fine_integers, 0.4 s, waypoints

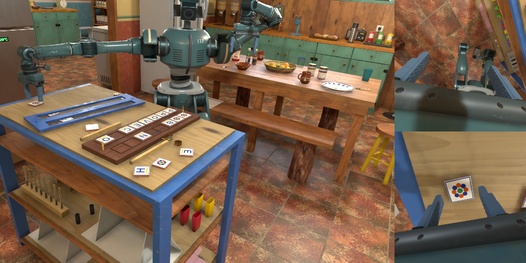R 303 -770 49, 1 0 -100, 55 84 0, 66. L 349 228 310, 0 0 -100, 0 -100 0, 110. Base. Camera 1742 -310 557, -88 21 -43, 20 98 7
30278,-76986,4873,8963,30019,16,6603,34868,22840,31015,31407,10,5,11000,0,0,0

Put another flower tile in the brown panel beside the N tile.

30251,-77028,2892,8974,30035,-72,6603,34873,22827,31018,31409,10,4,11000,16,6,3
